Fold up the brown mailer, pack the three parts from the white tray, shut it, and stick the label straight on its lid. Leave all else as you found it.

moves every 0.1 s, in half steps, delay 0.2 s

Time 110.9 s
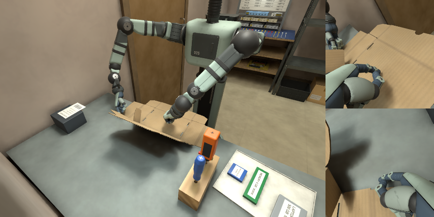C537 R451641431581546463442565451000t528566580i526592602m505534554r492531550e450545492 L512643404525597508579485441000t528434580i524408602m505467554r491468550e569543397

R514500522
R514500519i497501500
R511500515
R508502511
Ri496501500
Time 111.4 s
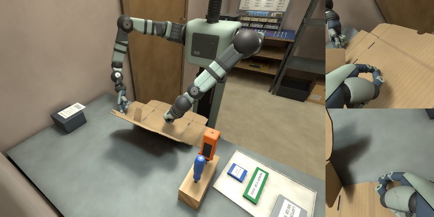C537 R454640435581546463441564451000t528566580i526592602m505534554r492531550e449543494 L512643404525597508579485441000t528434580i524408602m505467554r491468550e569543397

hold
Ri496500500
hold
R502494503i495500500 L503500500
R503470500502500499500 L504504499500504500500
R509452506495500504500 L506506498
R534454537477498512500i502500500 L508506497500504500500
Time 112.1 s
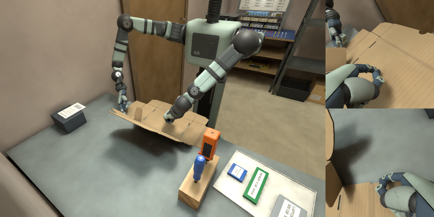C537 R454639436581546463442565451000t528566580i522592602m505534554r492531550e449542494 L512643404525597508579485441000t528434580i524408602m505467554r491468550e569543396

R549466561469496515500i503500500 L509504499500504500500
R534482542480498510500i503500500
L503500500500502500500
hold
hold
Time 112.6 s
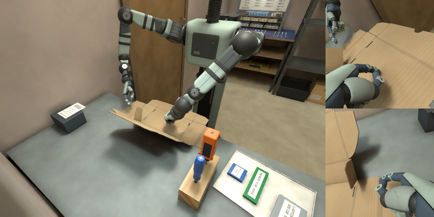C537 R461631445578546457437550441000t528566580i524592602m505534554r492531550e449534504 L513644404525597507577484438000t528434580i524408602m505467554r491468550e569545397

hold
hold
R504496505 L504496505
hold
hold
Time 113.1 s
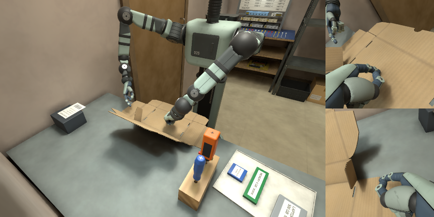C537 R460631444578546457438551441000t528566580i524592602m505534554r492531550e449534504 L513644403525597507577484438000t528434580i524408602m505467554r491468550e568545397

hold
L503510500
L503522500
L503524500
L506524501
R500500500 L505520504
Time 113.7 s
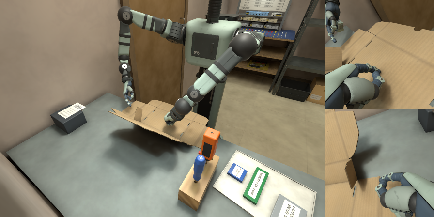C537 R461631445578546457438551441000t528566580i524592602m505534554r492531550e449534504 L512646403524597507577485438000t528434580i525408602m505467554r491468550e568546396

hold
Li497501501
Li496501501
Li496501501
hold
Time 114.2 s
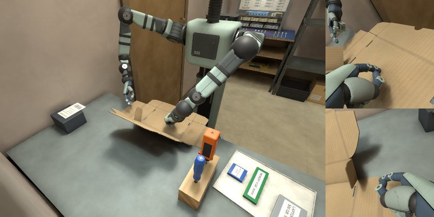C537 R461631445578546457437551441000t528566580i524592602m505534554r492531550e449534504 L512646403522597509577488438000t528434580i527407601m505467554r491468550e569548396

Li495501501
R499498498 B500500499
R498498497 L505518504495498494500i494501501 B499502497
R496500495500498500500 Li494500500 B499504495
R497500492500496500500 L504518502492496493500i494501500 B499506493
R496498488500496500500 L503518500492494493500 B498507491
R492500486500496500500 L502518499494494492500i494501500 B497509488
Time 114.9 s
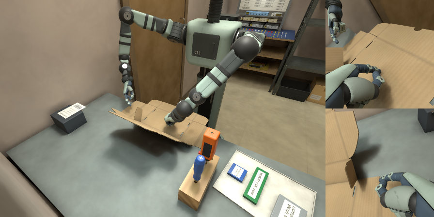C537 R461631445578546457437551441000t528566580i524592602m505534554r492531550e450535504 L513646403522597510577489437000t528434580i525408602m505467554r491468550e569548395

R491500484500494500500 L503518498494494492500 B497510486
R489500483500494500500 L503518498494492492500 B497511485
R488498479500494500500 L502518496495492494500 B496512484
R488500479500492500500 L501518494495492494500i494501501 B496514482
R488498479500492500500 L503518495494490492500 B496515481
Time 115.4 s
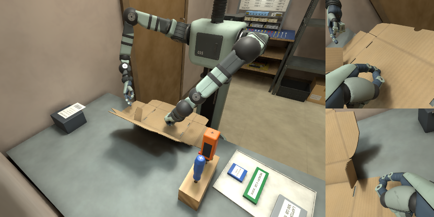C537 R461631445578546457437551441000t528566580i524592602m505534554r492531550e455536506 L513646403522597509577489437000t528434580i524408602m505467554r491468550e570548393

R486500478500492500500 L502518493493490492500 B496515480
R487500477500492500500 L502518493493490493500 B496515480
R487500477500492500500 L500518494493490493500 B496515479
R485500476500492500500 L500518494493490493500 B496516479
R485500476500492500500 L500518494493490493500 B495516480
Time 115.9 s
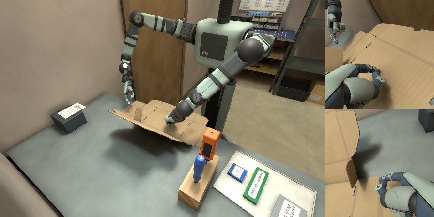C537 R461631445578546457438551440000t528566580i524592602m505534554r492531550e463539508 L513646403522597510577489437000t528434580i524407602m505467554r491468550e571548390

R486500477500492500500 L501518493493490493500 B495515481
R487500479501494501500 L503518494493490493500i495501500 B496514481
R487500482501494501500 L501518496494490492500 B497513481
R489500482500494500500 L501518496494492492500 B497512483
R489500482500494500500 L501518496494492492500 B497511485
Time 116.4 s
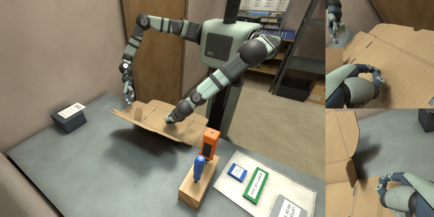C537 R461630444578546457437551441000t528566580i524592602m505534554r492531550e471543509 L513646403522597509577489437000t528434580i524408602m505467554r491468550e572548387

R489500485500494500500 L501518496494492492500 B497510487
R492500488 L501518496 B497509489
R495500491500498500500 L503518497492494494500 B498507491
R493500492500496500500 L504518498 B498505493
B499504495
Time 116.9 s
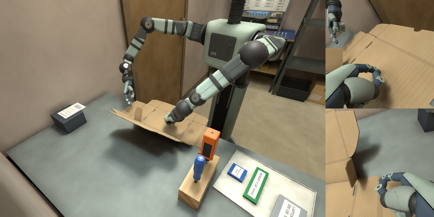C537 R461631445578546457437551441000t528566580i524592602m505534554r492531550e477547510 L513646403522597509577489437000t528434580i524408602m505467554r491468550e572549384

R498502499 L503518500i496501501 B499502497
L504518501495498493500
L504518501i496500501
hold
Li496500500
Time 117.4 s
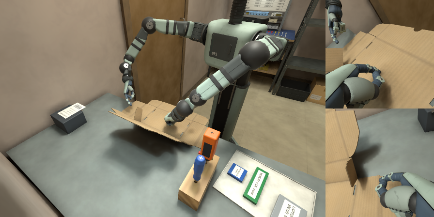C537 R461631445578546457437551441000t528566580i524592602m505534554r492531550e479548511 L513646403522597509577489437000t528434580i524408602m505467554r491468550e572549383

Li496501500
hold
Li496499500
Li496499500
hold
Li496500499
R511506519491496508500
R532514553475488526500 Li496499499
R547520580463482537500 Li496500500
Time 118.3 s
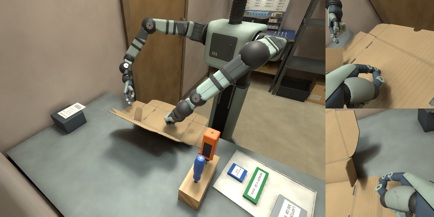C537 R461631445578546457437551441000t528566580i524592602m505534554r492531550e479548511 L513646403522597510577489437000t528434580i524408602m505467554r491468550e572549383

R552520586458480541500 Li496499500
R550522582460480542500 L503518502
R549524574464480546500
R549526561470480548500 Li497499500
R549526548473480550500e503534535
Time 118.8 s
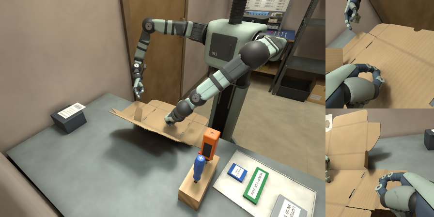C537 R472635463568555452438508422000t528566580i524592602m505534554r492531550e478551524 L513646403522597509577489437000t528434580i524408602m505467554r491468550e572549383

R546528539478480554500e505534539 Li497499501
R544528532480482555500e510532546 Li496500501
R545528527482482555500e510532543
R546530526484484556500e512530540 L505520504i496499500
R556536513485486552500e511542529
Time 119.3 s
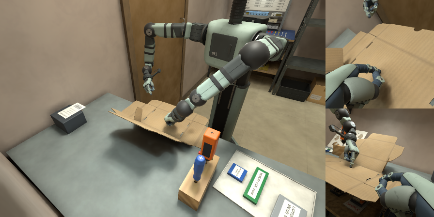C537 R483642475548570447457466416000t528566580i524592602m505534554r492531550e479561535 L513646403522597510577489437000t528434580i524408602m505467554r491468550e572549383

R573548491487488543500e510558513 Li496498499
R583554468491490528500e507568491 Li496499499
R587554451e504570465 Li496499499
R566544442
R524520443
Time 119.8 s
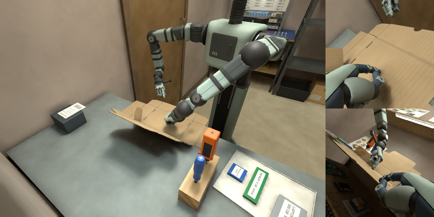C537 R499653477522577441489441420000t528566580i524592602m505534554r492531550e482574540 L513646403521597510577489437000t528434580i524408602m505467554r491468550e572549383

R497502449
R488496457
R492490471
R495480486
R498472496
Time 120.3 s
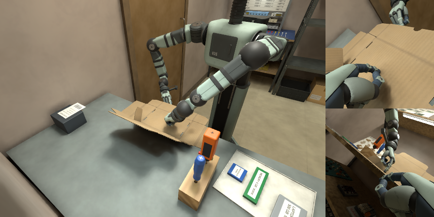C537 R509660462521577440492440420000t528566580i524592602m505534554r492531550e482582530 L513646403521597510577489437000t528434580i524408602m505467554r491468550e572549383

R498466496i500503499
R495462493 Li497501501
R493456487
R494462488
R496480492499502502500i500505498 Li498504502
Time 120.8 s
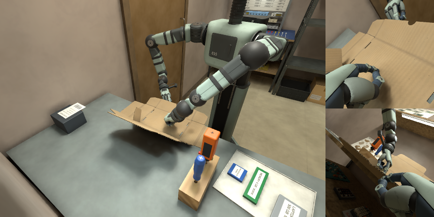C537 R507653460521578440492441420000t528566580i524588604m505534554r492531550e480575531 L512647403521597510577489437000t528434580i523404600m505467554r491468550e572549383

L508520503i499504502
Ri500506497 Li499505502
Ri500507497
R495490493i500508497
R488474480i500508497 Li499506502
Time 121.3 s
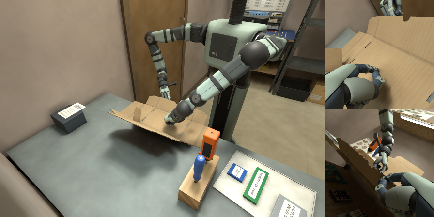C537 R507648458520578440492440420000t528566580i524588604m505534554r492531550e479571531 L512647403521597509577489437000t528434580i523404601m505467554r491468550e572549383

R480466467i500509496 Li499507503
R475470460501498498500 L508520503i499508503
R469476458506492505500 Li499509503
R464480459516484512500 Li498510503
R461484459522478517500
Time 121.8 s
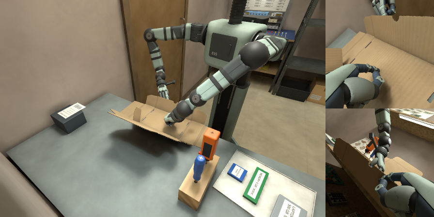C537 R503643452520578441493441420000t528566580i524590602m505534554r492531550e478566529 L512647403521597510577490438000t528434580i524405601m505467554r491468550e572549383

R459488458527474524500 Li498510503
R461494459529472525500
R466498466527476521500i499506498 Li498510503
R477502477519484515500i498506498
R489502489509494507500i498505498
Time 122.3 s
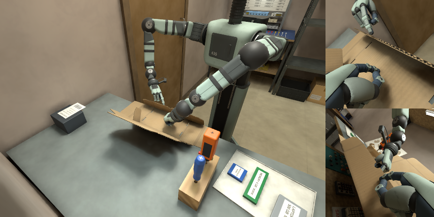C537 R493640443516591461520459411000t528566580i526595600m505534554r492531550e478549515 L512647403521597510577490438000t528434580i524406601m505467554r491468550e572549383

R507502508497508495500i497502499
R526502528479524481500i497500500 Li498511504
R543508546468534473500i497496502
R551514552465538470500i498495503
R541520555470530479500i498494503 L510522503i498513504
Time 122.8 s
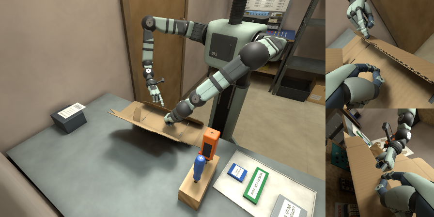C537 R493640442517591462520459411000t528566580i525601598m505534554r492531550e478548515 L512647403521597510577490438000t528434580i524405601m505467554r491468550e572549383

R524520560481512498500
R498516564486492517500i499496501 Li498513504
R465510567486478537500i501498501
R435510564483472548500
R416514556482470552500
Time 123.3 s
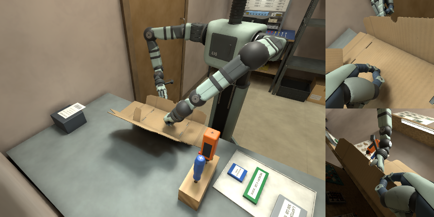C537 R501643455518578440499439421000t528566580i523594601m505534554r492531550e479565532 L512647403520597510578490438000t528434580i525407601m505467554r491468550e572549383

R407518547482470552500e512534530 Li497513504
R405518540483472548500e519554538
R416516536486480540500e519558525 Li497513504
R454508520494490523500e510534510
R488502503e503510505
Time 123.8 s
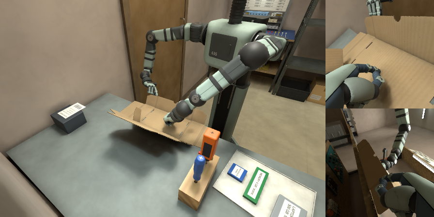C537 R477647471500569427551438441000t528566580i524593602m505534554r492531550e482573540 L511646403520597510578490438000t528434580i524407602m505467554r491468550e572549383

Re500502503
R503500500
R499504489
R490518461500498500500
R481522440500496500500 Li498513503
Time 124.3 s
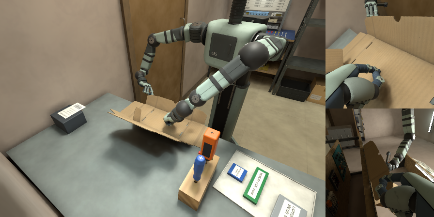C537 R471648473496567425559442445000t528566580i524593602m505534554r492531550e483577542 L511646403520597510577490438000t528434580i524407602m505467554r491468550e572550383

R474504436
R471480439508492503500
R475464437524476508500 Li497513503
R484460436533466513500i500499500
R496462434531468512500
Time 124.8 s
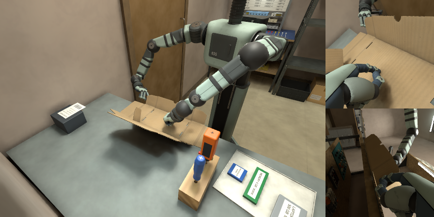C537 R466650461498567426561442446000t528566580i524593602m505534554r492531550e482582532 L511646403520597510577490438000t528434580i525408602m505467554r491468550e572549383

R514470437522478507500i500500499
R533480442512490504500i500502499 Li497514504
R547492450503488502500
R553502455500466500500
R556510458500444500500i499503499 Li497514504
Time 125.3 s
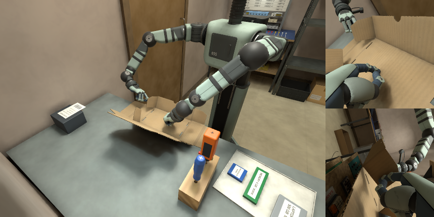C537 R466642445508582444578460452000t528566580i525590602m505534554r492531550e478567514 L511647403520597510577490437000t528434580i525408601m505467554r491468550e572549383

R556520468502432501500
R532516482502448501500
R480500497501498498500 L514522501493500489500
R436488511502540494500i501501500 L514522501
R418488527508558483500i501500500
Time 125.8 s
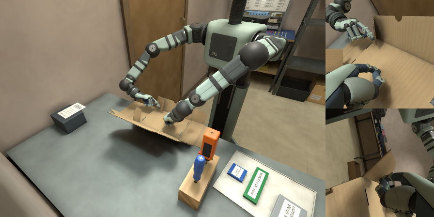C537 R480644435531583453592461491000t528566580i523593602m505534554r492531550e483581500 L511647403520597510577490437000t528434580i524407602m505467554r491468550e572549383

R422490538512558469500i501499500
R433494549516552454500i500498500
R450498555520546445500
R471494551525542438500
R489490540528536435500
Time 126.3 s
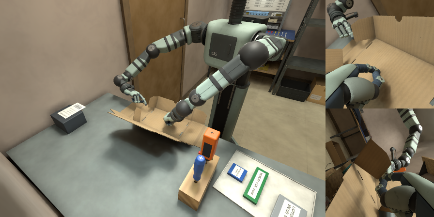C537 R463642440525582448573449454000t528566580i524593601m505534554r492531550e482586511 L511646404521597510578490438000t528434580i524407602m505467554r491468550e572549383

R505488532529530437500
R515486527531526435500
R519484525532526433500
R520486526533526435500 Li498515504
R522486527533524435500
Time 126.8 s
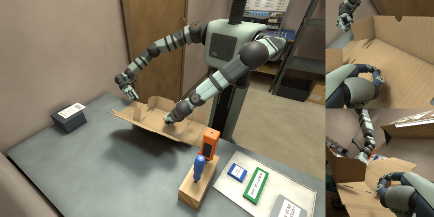C537 R458639453555571456516439422000t528566580i524592601m505534554r492531550e483588524 L511646404521597510578490438000t528434580i524407602m505467554r491468550e572549383

R522488527532524433500
R523488526532526433500
R523488526533524435500 Li497515504
R522486527532524436500
R523486528533526435500
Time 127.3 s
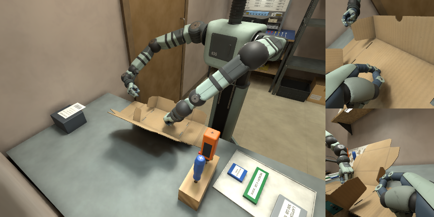C537 R465634461583536457462478410000t528566580i524592601m505534554r492531550e485585540 L511646404521597510578490438000t528434580i524408602m505467554r491468550e572549383

R526488528532524433500
R523488523526520444500
R511494511516512470500
hold
hold
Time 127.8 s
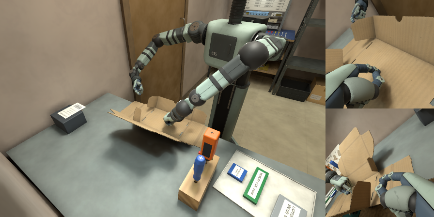C537 R471630468583500444447532421000t528566580i524592601m505534554r492531550e490581555 L511646404521597510578490438000t528434580i524408602m505467554r491468550e572549383

hold
hold
hold
R500500497
hold
hold
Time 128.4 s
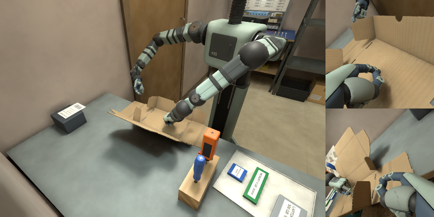C537 R471629468582499443447536423000t528566580i524592601m505534554r492531550e491580556 L511646404521597510578490438000t528434580i524408602m505467554r491468550e572549383

hold
Rt500499500
Rt499490510i499500501m500499507r500499502
Rt496470522i496498502m500504529r500497516
Rt491440525i494495503m499526546r498517545
Rt489441516i495496502m499554542r498547550
Rt488452503i497499501m499551523r498560533
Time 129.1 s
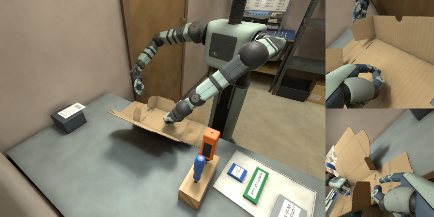C537 R471630468582499443447536423000t527556590i523592602m505532564r492529554e491580556 L511646404521597510578490438000t528434580i524408602m505467554r491468550e572549383

Rt492474496r499540509
Rm500512499
Rr500508498
R501506506498506493500
R500520520490522477500t500499500 Li498515504
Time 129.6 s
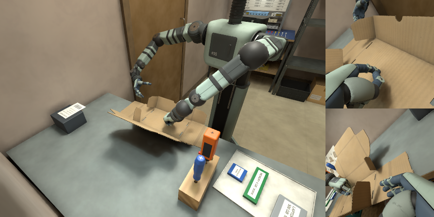C537 R471630468582499443447536423081t513491603i517590604m503588605r489584603e491580556 L511646404521597510578490438000t528434580i524408602m505467554r491468550e572549383

R500534536486538463500
R501542541484542459500
R500548533486538463500
R499560512490524477500
R497562488496510489500
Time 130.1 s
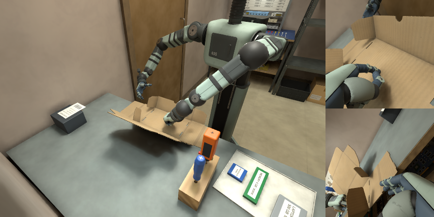C537 R470637475560472425439544434081t513489603i517590604m503589605r490590602e497589560 L511646404521597510578490438000t528434580i524408602m505467554r491468550e572549383

R490538464
R487508455
R490474464e491492495
R495456474501502508500
R502454481502502527500 Li497515504
